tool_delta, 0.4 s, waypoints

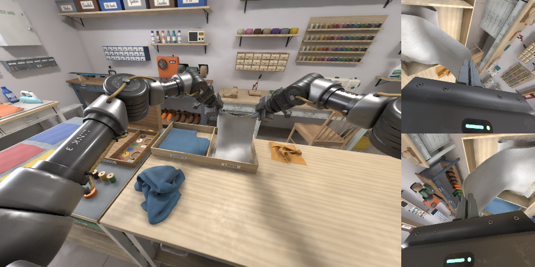R 278 324 632, -23 70 68, -17 66 -74, 3. L 112 325 670, 50 70 51, 17 -66 73, 3. Base. Camera 1450, 0 57 82, 100 0 0

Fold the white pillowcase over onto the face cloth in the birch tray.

R512504529508500497497 L512496528492500503498 B500500500
